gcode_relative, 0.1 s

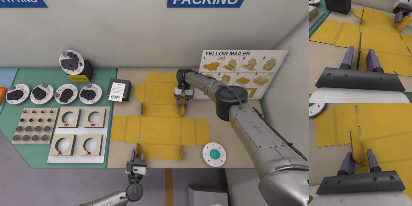R 471 -225 43, -72 18 -67, 25 97 0, 36. L 263 65 42, 94 -24 -26, -25 -97 0, 36. Base. Head -11 69. Camera 215 -11 834, 36 -7 -93, -20 -98 0

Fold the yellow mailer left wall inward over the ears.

T1 G91 G1 X0.0 Y0.0 Z0.0 A0.0 B0.0 C0.0 S0.0
T2 G91 G1 X0.0 Y0.0 Z0.0 A0.0 B0.0 C0.0 S0.0
